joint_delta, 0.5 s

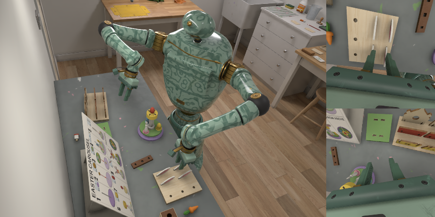R joints 119 49 -105 131 -133 98 68, 455 -193 196, 37 -6 -93, -24 -97 -4, 43. L joints 118 40 -127 89 -92 71 -13, 561 253 109, 6 -9 -99, -56 -83 4, 27. Torso joints 281. Base. Camera 1162 489 1023, -63 -38 -68, -59 80 10

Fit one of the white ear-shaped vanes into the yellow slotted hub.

R491759453542415298265500 L458485503444466557486500 B500500500
